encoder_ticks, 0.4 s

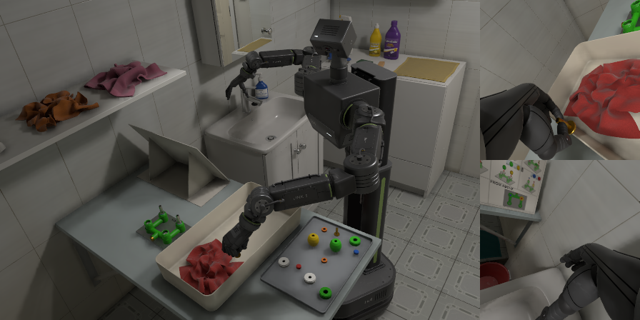R joints 92 131 -82 127 -100 64 -155, 273 -536 207, 0 0 -100, 90 -43 0, 81, tips 13 -10 103, 18 89 104, 3 90 105, -11 90 102, -24 88 86. L joints 95 55 -102 74 81 -49 24, 650 362 141, -1 0 -100, -100 2 1, 0, tips 15 -29 90, 16 -46 92, 5 -37 56, -8 -35 50, -18 -34 45. Torso joints 742. Base. Camera 861 1183 1038, -25 -79 -55, -92 38 -11
3093,3533,1114,3497,907,2777,288,81,13,-10,103,18,89,104,3,90,105,-11,90,102,-24,88,86,3126,2671,889,2894,2967,1495,2321,0,15,-29,90,16,-46,92,5,-37,56,-8,-35,50,-18,-34,45,742,0,0,2048

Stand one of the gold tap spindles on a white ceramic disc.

3094,3535,1113,3498,908,2776,286,81,13,-10,103,18,89,104,3,90,105,-11,90,102,-24,88,86,3120,2580,871,2800,2958,1508,2375,1,15,-32,88,17,-42,90,5,-37,57,-8,-35,50,-18,-34,45,742,0,0,2048
